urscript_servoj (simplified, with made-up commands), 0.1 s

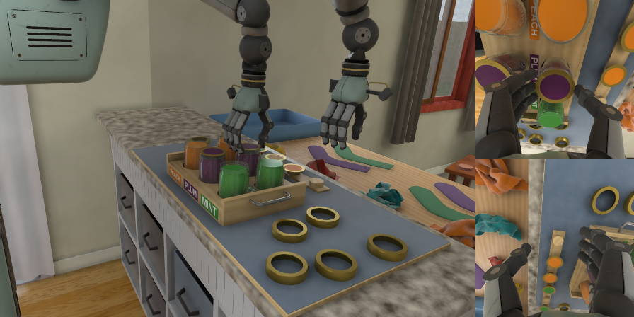R joints 102 15 -122 62 -69 24 -53, 664 -178 166, 0 0 -100, -98 -18 0, 79, tips 0 -49 145, 23 47 147, 0 48 147, -23 47 147. L joints 99 5 -112 92 -68 9 -4, 491 -19 127, -2 0 -100, 100 0 -2, 61, tips 0 41 145, 23 -36 147, 0 -38 147, -23 -36 147. Torso joints 841. Camera -21 -736 399, 52 78 -34, 84 -54 4
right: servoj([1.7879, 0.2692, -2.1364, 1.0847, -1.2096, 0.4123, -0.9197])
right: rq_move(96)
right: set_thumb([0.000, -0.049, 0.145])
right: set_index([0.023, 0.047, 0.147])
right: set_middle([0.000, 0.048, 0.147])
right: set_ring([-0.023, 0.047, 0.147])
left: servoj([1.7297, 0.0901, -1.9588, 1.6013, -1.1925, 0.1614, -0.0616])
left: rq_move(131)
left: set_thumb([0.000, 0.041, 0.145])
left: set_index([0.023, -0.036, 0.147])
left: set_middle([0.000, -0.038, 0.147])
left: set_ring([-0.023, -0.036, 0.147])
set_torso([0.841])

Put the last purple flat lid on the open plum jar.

right: rq_move(94)
right: set_thumb([0.000, -0.050, 0.145])
right: set_ring([-0.023, 0.048, 0.147])
left: servoj([1.7282, 0.0885, -1.9598, 1.5983, -1.1916, 0.1611, -0.0630])
left: rq_move(130)
left: set_thumb([0.000, 0.042, 0.145])
left: set_middle([0.000, -0.039, 0.147])
